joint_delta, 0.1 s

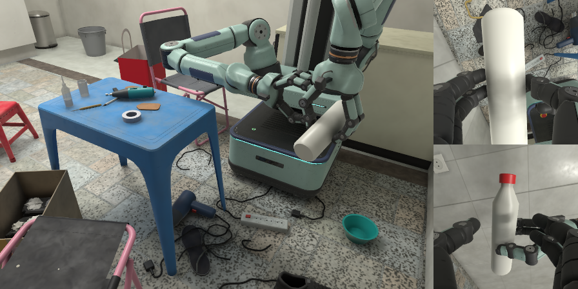R joints 34 85 72 115 12 -5 -93, 571 199 643, 23 97 0, 22 -5 97, 84, tips 0 -54 177, 15 52 178, -15 52 178. L joints -11 35 -12 75 -38 85 58, 662 265 629, -1 0 -100, -23 -97 0, 53, tips 0 39 176, 15 -37 178, -15 -37 178. Torso joints 79. Camera 1383 371 1011, -72 -43 -54, -52 86 2

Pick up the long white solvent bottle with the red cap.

R486505499489500496502499t500501500i500499500m500499500 L500501500499500501499485t500484496i500512497m500512497
